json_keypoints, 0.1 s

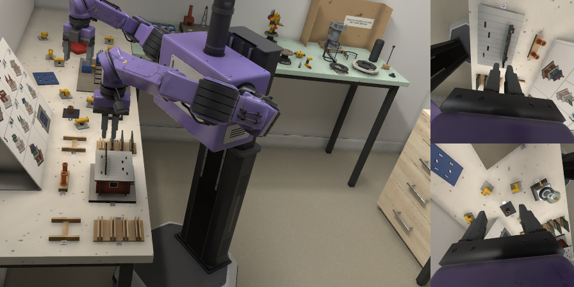R 270 -437 177, 0 0 -100, -67 74 0, 70. L 380 -6 155, 0 0 -100, 88 -47 0, 15. Base. Camera 949 954 863, -61 -59 -53, -76 62 19
{"right": {"points": [270.4, -437.5, 297.0, 300.5, -470.9, 177.0, 240.3, -404.0, 177.0]}, "left": {"points": [379.8, -6.1, 275.3, 395.9, -14.0, 155.3, 364.7, 2.5, 155.3]}, "base": [0.0, 0.0, 0.000]}

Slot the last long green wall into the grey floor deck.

{"right": {"points": [270.6, -438.0, 296.7, 300.6, -471.2, 176.7, 240.4, -404.4, 176.8]}, "left": {"points": [350.3, -48.6, 260.2, 366.2, -56.7, 140.2, 335.0, -40.1, 140.2]}}
